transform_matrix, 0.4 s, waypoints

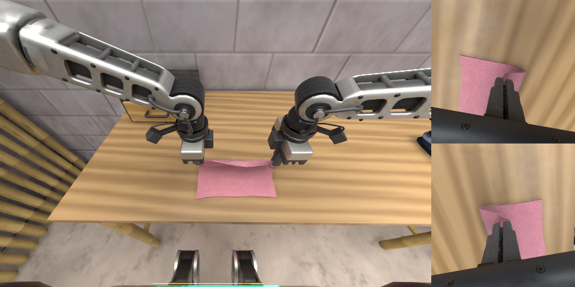R 362 -176 890, 7 0 -100, -100 -1 -7, 3. L 364 51 891, 8 0 -100, 100 1 8, 3. Base. Head 0 48. Camera 119 0 1236, 67 0 -74, 0 -100 0
right matrix: 0.009 -0.997 0.072 0.362 -1.000 -0.010 -0.003 -0.176 0.003 -0.072 -0.997 0.890; gripper: 0.003
left matrix: -0.007 0.997 0.082 0.364 1.000 0.007 0.000 0.051 0.000 0.082 -0.997 0.891; gripper: 0.003
base: 0.000 0.000 0.000
head: 0.001 0.839

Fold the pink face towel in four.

right matrix: 0.009 -0.995 0.101 0.328 -1.000 -0.010 0.000 -0.177 0.001 -0.101 -0.995 0.861; gripper: 0.000
left matrix: -0.008 0.994 0.113 0.329 1.000 0.008 -0.003 0.051 -0.004 0.113 -0.994 0.862; gripper: 0.000
